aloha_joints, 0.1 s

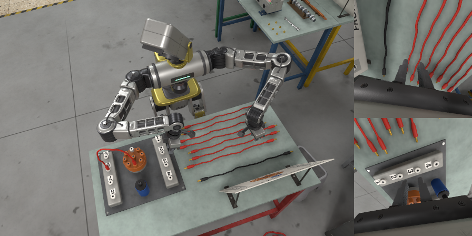R joints 94 39 -88 119 -90 105 -5, 373 -161 170, 5 -23 -97, 99 -9 7, 24. L joints 106 54 -116 110 -93 82 -33, 420 275 105, 2 18 -98, -100 -2 -3, 24. Torso joints 388. Base. Camera 943 -234 1275, -55 12 -83, 31 95 -7
[1.845, 0.936, -2.021, 1.928, -1.620, 1.439, -0.574, 0.22, 1.636, 0.678, -1.532, 2.072, -1.577, 1.837, -0.088, 0.22, 0.388, 0.000, 0.000, 0.000]

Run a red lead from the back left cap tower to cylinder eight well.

[1.834, 0.959, -2.076, 1.889, -1.700, 1.461, -0.632, 0.22, 1.670, 0.500, -1.713, 1.918, -1.598, 1.744, -0.105, 0.22, 0.387, 0.000, 0.000, 0.000]
